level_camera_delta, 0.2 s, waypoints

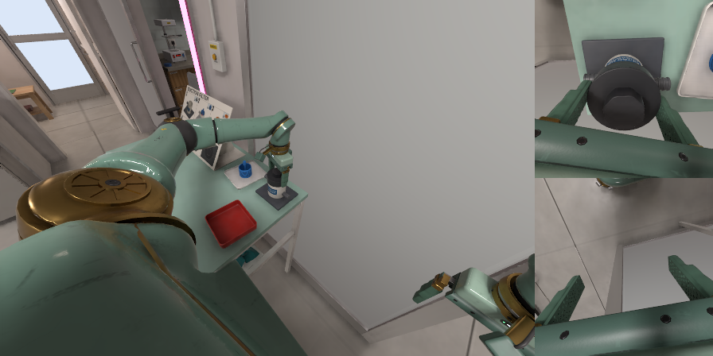R 336 413 59, 0 100 0, -66 0 75, 110. L 39 478 519, 0 100 0, -47 0 88, 81. Base. Head 49 43. Camera 579, 0 68 73, 100 0 0

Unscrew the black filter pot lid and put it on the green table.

R500500500 L499502499500471501490 B500500500
